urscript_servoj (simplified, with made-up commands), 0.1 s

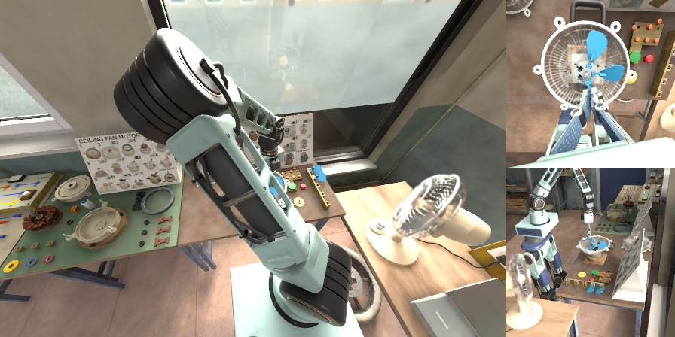R joints -53 40 -66 125 46 50 119, 404 -16 207, -4 -3 -100, 32 -95 2, 3. Torso joints 455. Base. Camera -3 121 789, 65 -12 -75, -18 -98 0
servoj([-0.9265, 0.6908, -1.1532, 2.1781, 0.8055, 0.8664, 2.0736])
rq_move(250)
set_torso([0.455])
set_base([0.000, 0.000, 0.0000])

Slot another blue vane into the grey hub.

servoj([-0.9158, 0.7008, -1.1357, 2.1805, 0.8195, 0.8525, 2.0657])
rq_move(255)
